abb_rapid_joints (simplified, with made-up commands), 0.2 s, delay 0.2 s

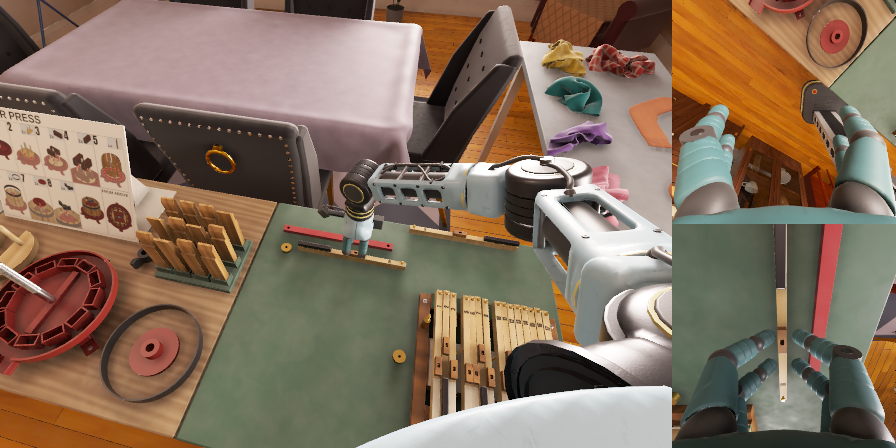R joints 61 40 -90 71 74 -65 71, 510 -262 57, 0 0 -100, 80 -60 0, 16, tips 19 -16 131, 19 16 131, -19 16 131, -19 -16 131. L joints 115 99 -100 124 -85 104 -64, 339 408 371, 0 0 -100, 0 -100 0, 112, tips 19 66 131, 19 -66 131, -19 -66 131, -19 66 131. Torso joints 837. Base. Camera 122 -30 729, 56 -25 -79, -41 -91 0
T_ROB_R: MoveAbsJ [60.7,40.5,-90.1,71.2,73.7,-65.0,71.4], v10, fine, tool0;
T_ROB_R: g_MoveTo 16.4;
T_ROB_R: Set_thumb [18.5,-16.4,131.2];
T_ROB_R: Set_index [18.6,16.3,131.3];
T_ROB_R: Set_middle [-18.6,16.2,131.1];
T_ROB_R: Set_ring [-18.6,-16.2,130.8];
T_ROB_L: MoveAbsJ [114.7,98.6,-99.7,123.8,-84.8,104.3,-63.8], v10, fine, tool0;
T_ROB_L: g_MoveTo 111.7;
T_ROB_L: Set_thumb [18.6,66.1,131.0];
T_ROB_L: Set_index [18.6,-66.1,131.0];
T_ROB_L: Set_middle [-18.6,-66.1,131.0];
T_ROB_L: Set_ring [-18.6,66.1,131.0];
Set_torso [836.6];
Set_base [0.0,0.0,0.0];

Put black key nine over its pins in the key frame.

T_ROB_R: MoveAbsJ [58.5,38.1,-90.2,67.1,73.2,-62.6,70.2], v100, fine, tool0;
T_ROB_R: g_MoveTo 6.7;
T_ROB_R: Set_thumb [18.5,-11.4,131.2];
T_ROB_R: Set_index [18.6,10.3,131.3];
T_ROB_R: Set_middle [-18.6,11.2,131.1];
T_ROB_R: Set_ring [-18.6,-12.2,130.8];
Set_base [0.0,0.1,0.0];
